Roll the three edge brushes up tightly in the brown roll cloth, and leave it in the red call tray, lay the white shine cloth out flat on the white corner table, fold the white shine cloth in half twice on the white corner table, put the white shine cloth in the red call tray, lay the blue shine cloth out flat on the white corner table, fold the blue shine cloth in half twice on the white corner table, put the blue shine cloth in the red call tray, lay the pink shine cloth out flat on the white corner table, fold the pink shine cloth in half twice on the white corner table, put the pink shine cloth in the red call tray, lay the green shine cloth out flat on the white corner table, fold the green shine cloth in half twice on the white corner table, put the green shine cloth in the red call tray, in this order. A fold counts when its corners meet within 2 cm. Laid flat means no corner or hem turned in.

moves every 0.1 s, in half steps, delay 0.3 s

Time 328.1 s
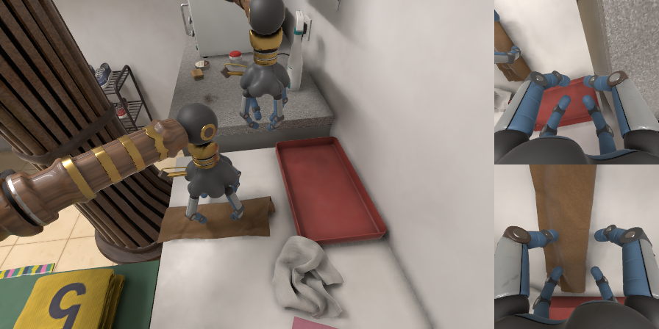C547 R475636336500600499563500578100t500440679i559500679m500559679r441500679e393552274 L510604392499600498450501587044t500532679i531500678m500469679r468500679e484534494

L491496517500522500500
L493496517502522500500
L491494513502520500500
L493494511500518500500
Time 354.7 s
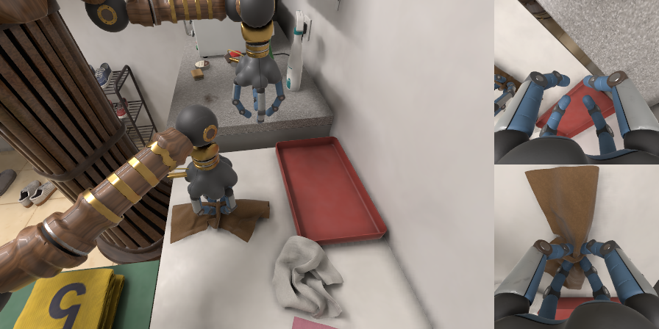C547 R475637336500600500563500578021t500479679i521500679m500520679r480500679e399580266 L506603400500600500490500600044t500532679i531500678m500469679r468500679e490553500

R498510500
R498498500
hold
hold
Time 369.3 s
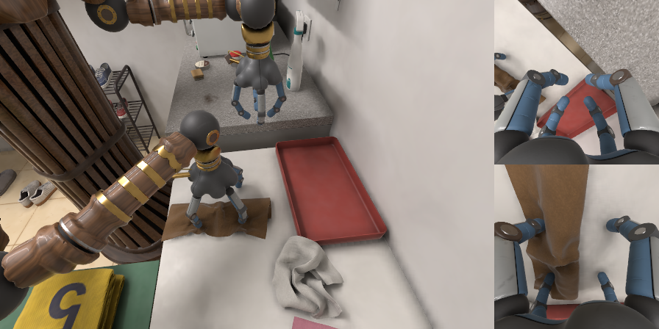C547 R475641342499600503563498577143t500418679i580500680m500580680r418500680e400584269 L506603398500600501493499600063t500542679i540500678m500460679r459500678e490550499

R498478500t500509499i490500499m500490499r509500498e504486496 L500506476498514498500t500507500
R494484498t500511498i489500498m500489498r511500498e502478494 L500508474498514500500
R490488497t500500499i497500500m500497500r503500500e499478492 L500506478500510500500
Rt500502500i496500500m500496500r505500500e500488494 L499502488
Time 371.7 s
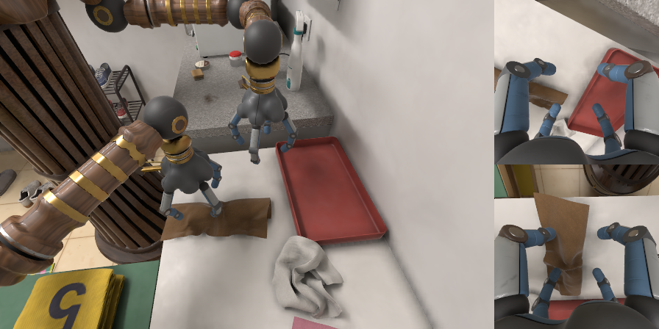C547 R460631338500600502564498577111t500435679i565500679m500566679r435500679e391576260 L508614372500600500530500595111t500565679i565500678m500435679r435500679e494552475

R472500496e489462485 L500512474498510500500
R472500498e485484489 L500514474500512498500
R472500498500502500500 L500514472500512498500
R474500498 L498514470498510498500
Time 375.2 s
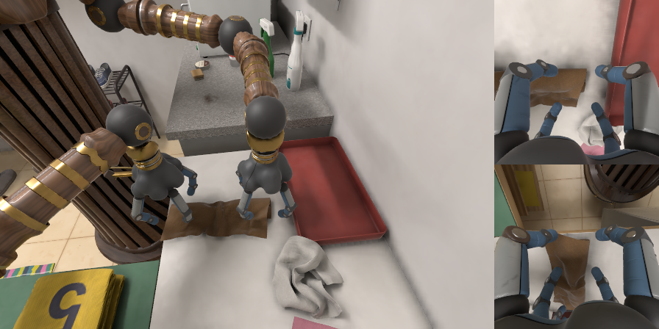C547 R442635335500600500567500574101t500439679i561500679m500560679r440500679e379573254 L508635338500600500567500574100t500560679i560500678m500440678r440500678e489560441

R486516503t500496501m500506501 L500516502
R490514503 L500514504
R492512503 L500512502
R496510502 L500508502
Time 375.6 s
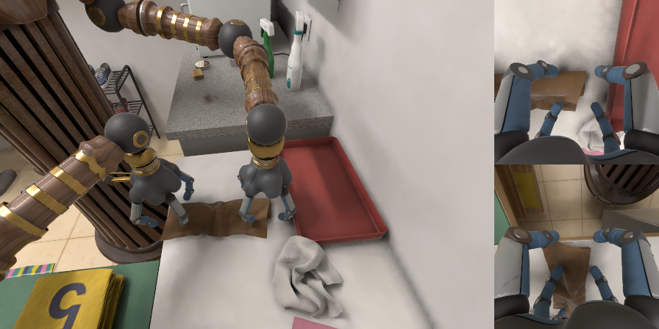C547 R440639335500600500567500574097t500441679i558500678m500558678r442500678e376575254 L509639338500600500567500574099t500559679i560500679m500441679r440500678e489563441

R498506502 L498506502
R500504502 L498506502e499496490
R500504502 L498504502e499496490
R498504502 L500502502
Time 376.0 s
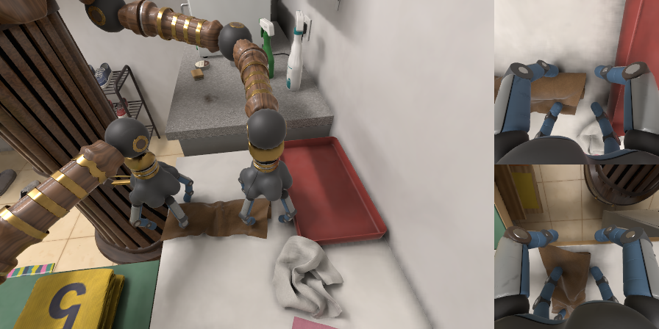C547 R439642335500600500567500574100t500440679i559500678m500559679r441500678e375577254 L509642338500600500567500574099t500559679i560500679m500441679r440500679e488564441

R498502502
R498502502r499500501 L498500504
hold
hold
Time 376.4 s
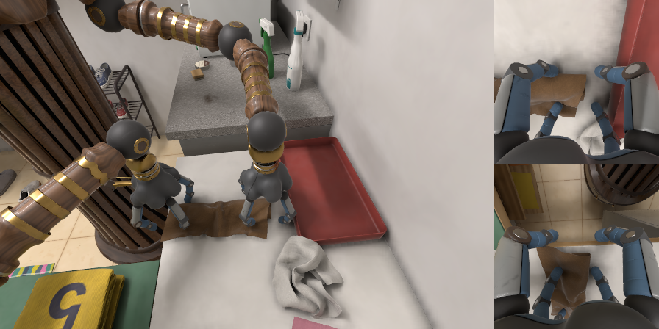C547 R439643335500600500567500574100t500440679i559500678m500559679r441500678e375577254 L509643338500600500567500574099t500559679i560500679m500441679r440500679e488564440

hold
Rt500501499i499500500m500499500r501500500 L502500502t500499500i499500500m500501500r501500500
Rt500506499i493500499m500493499r507500499 L504500502t500495499i493500499m500507499r507500499
R498500500t500512498i484500497m500484497r516500497 Lt500489498i483500497m500516497r516500497
Rt500513497i482500496m500481496r518500496 L502500502t500487497i481500495m500519496r518500496
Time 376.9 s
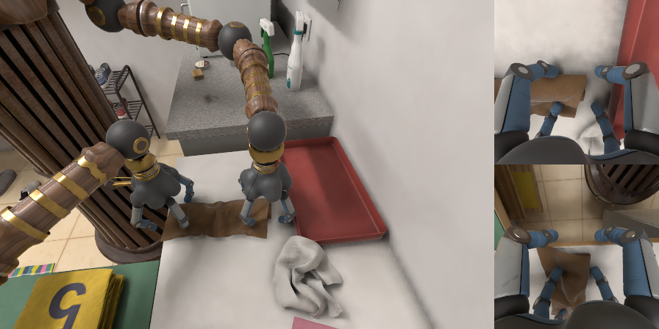C547 R439643335501600500567500574100t500440679i559500678m500559679r441500679e375577254 L509643338500600500567500574099t500559679i559500679m500440679r440500679e488564440

Rt500517495i477500493m500476493r524500493 L504498504t500483496i476500493m500524493r524500493
Rt500514497i483500496m500482495r518500495 Lt500486497i482500495m500519495r518500495
Rt500493503i508500504m500508504r492500504 L502498504t500506504i510500505m500491505r491500505
R500498502t500492505i513500507m500514507r487500507 L502498502t500507504i509500506m500492506r491500506
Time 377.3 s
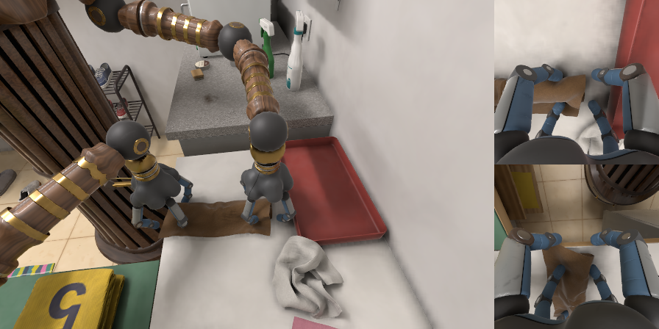C547 R439643335500600500567500574071t500453676i544500675m500543675r456500675e374577254 L510643338500600500567500574071t500547676i543500675m500456675r456500675e488564440

L504498502i513500505m500487505r487500505
Rt500500501i502500502m500502502r497500502 Lt500499501i502500502m500497502r498500502
R500502502i498500500m500498500r500500501 Lt500499500i498500500m500501500r502500500
R502502502t500506498i490500497m500490497r507500498 L496500502t500495498i491500497m500508498r509500497
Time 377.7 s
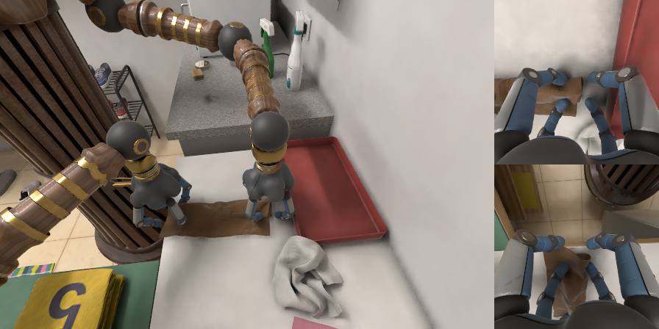C547 R439643335500600500567500574072t500453678i545500678m500544678r458500677e375577254 L511643338500600499567500574068t500546678i543500678m500459678r457500678e488564440

R504502502t500512496i482500494m500481494r516500495 L494500502t500488496i481500493m500518494r519500493
Rt500513496i481500493m500481493r517500494 L494500502t500487495i482500493m500518493r518500493
R502498504t500515495i480500492m500479492r520500492 L494498502t500503502i505500503m500495503r495500503
R502498504t500496504i507500505m500507505r493500505 Lt500503504i507500506m500492506r493500506
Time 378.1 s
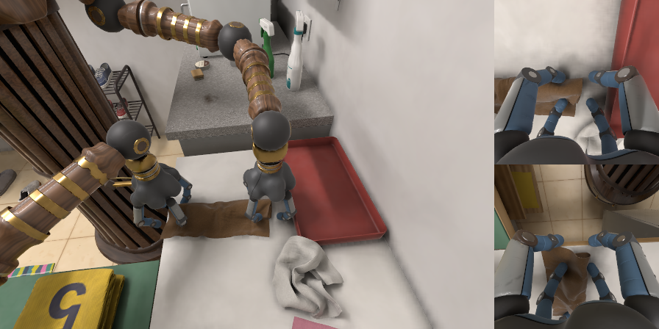C547 R439643335500600500567500574065t500456678i540500677m500540678r461500677e375577254 L511643338500600499567500574062t500543677i539500677m500462677r461500677e488564440

R504498502t500495505i511500507m500511507r489500507 L494498502
Rt500496505i510500507m500510507r490500507 L494498502t500498501i499500502m500500502r501500502
R502498502t500503501 L494500500t500495500i497500500r503500500
R504500502t500505498i494500498m500493498r504500499 L494502500t500496499i494500498m500504499r506500498
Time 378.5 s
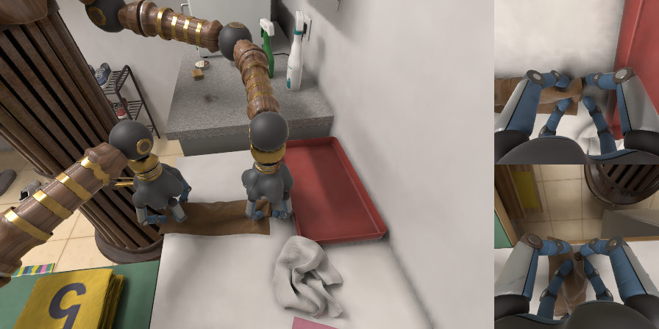C547 R440643335500600500567500574042t500466676i528500675m500527675r473500675e376577254 L510643338500600499567500574054t500539678i536500678m500466677r464500678e488564441

R504502502t500511495i483500493m500483493r515500494 L494502502t500490496i485500494m500513495r515500494
R504500504t500517492i474500487m500474487r524501489 L494500502t500497500i496500500m500502501r504500500
R504498504t500517492i476500487m500476487r523501488 L494498502t500498502i499500502m500500503r501500502
R502498504i484500492m500484492 L494498502t500500502i501500503m500498503r499500503
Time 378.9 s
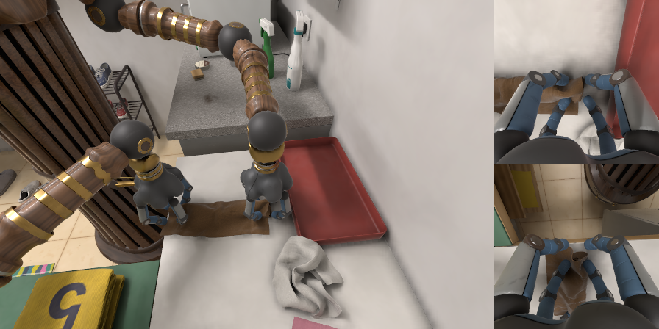C547 R441643335500600500567500574043t500467678i531500678m500530678r471499677e376577254 L509643338500600499567500574045t500534678i532500678m500470677r468500678e488564441

R502498504t500506498i491501496r511502494 L494500502t500497501i498500501m501500502r502500501
R502498502 L494500502t500495500i495500500m501503501r505500500
R502498502t500505498i490502496m499489494r512503494 L494500502t500495500
R504500502t500506497i489502495m499487493r513503493 L494500502t500495500
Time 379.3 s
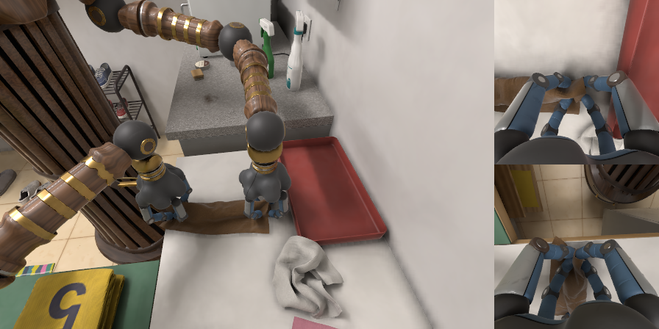C547 R442643335500600500567500574011t500483671i512498669m501513670r486497670e377577255 L508643338500600499567500574037t500530679i527500679m499474678r472500679e488564441

L496502502t500492497i489500495m501509496r511500495
Rt500507497i488501494m499486492r514503492 Lt500486493i480500489m501518490r521500489
Lt500484491i475500486m501523487r525500486
L498498502m500520488
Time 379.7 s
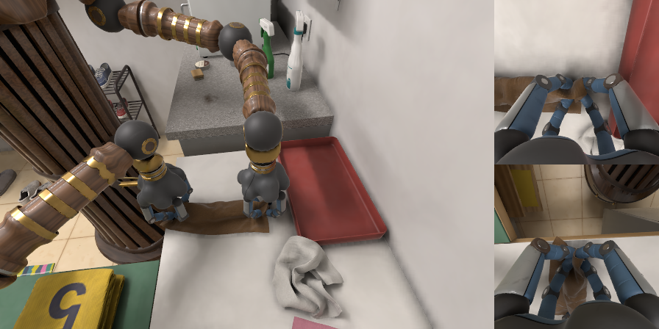C547 R443643335500600500567500574010t500483672i512498671m501513672r487497672e378577255 L507643338500600499567500574027t500524679i523500679m499478678r476500679e488564441

R500498504t500508496i487501492m499485491r515503491 Lt500489494i482499489m500519489r517499490
Lt500489493i481498488m500520488r518499489
Rm499484491 L498498502t500488493
Ri486501492r516503491 Lr519499488
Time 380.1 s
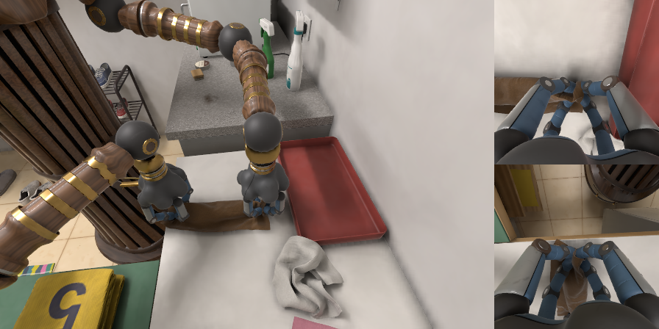C547 R443643335500600500567500574010t500484673i512499671m501513672r487497672e378577255 L507643338500600499567500574011t500516675i514502674m500486674r487501674e488565441

hold
Rt500509495 Li480498488m500520487
Ri485502491m498483490r516503490
hold
Rr517503489
hold
Rt500510495i484502491
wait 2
Rt500510494i484501490m499482488r518503489
Ri483501490m499481488
hold
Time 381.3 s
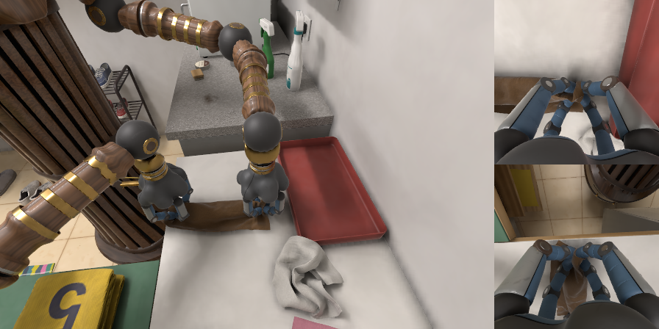C547 R443643335500600500567500574008t500485675i512499674m501513675r487497674e378577255 L507643338500600499567500574011t500516675i513502675m500486675r487501674e488565441

hold
hold
Rt500511494
Rr518503488
hold
Rr519503488
Rm499480488
hold
Ri482501489
hold
Rt500512493
hold
hold
hold
Rr520503487
hold
hold
Rm499480487
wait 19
R498496502 L498496502
R498494502 L498494502
R500492502i481501488 L498492502
R500490502 L498490502
R500488502e504490498 L498488502
R498488502e504490498 L498486502
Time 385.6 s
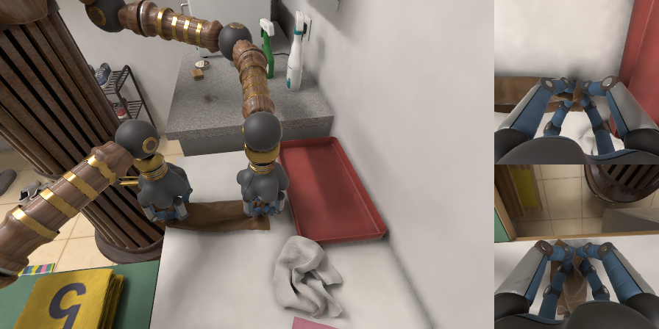C547 R443643335500600500567500574008t500485675i512499674m501513675r488497674e378577255 L507643338500600499567500574011t500516675i513502675m500486675r487501674e488564441

R498488502e502494498 L498486502
R498486502e502494498 L498486502
R500486502 L498484504
R500486502 L496486504
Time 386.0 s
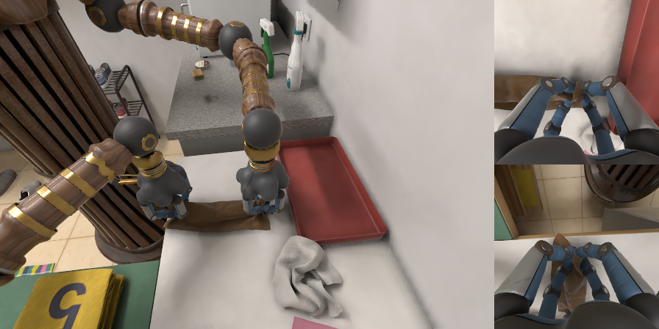C547 R444640335500600500567500574008t500485675i512499674m501513675r488497674e379575254 L507640337500600499567500574011t500516675i513502675m500486675r487501674e489563441

R500486504 L498486502
R498486504 L498486500
R498486502 L498486502
R500488502 L498486502
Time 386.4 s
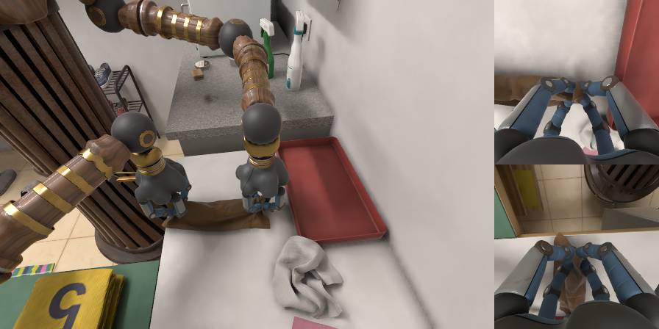C547 R444638335500600500567500574008t500485675i512499674m501513675r488497674e379573254 L507638338500600499567500574011t500516675i513502675m500486675r487501674e489562441

R500488502 L498488502
R500490502 L498490502
R498492502 L498492502
R498494502 L498494502
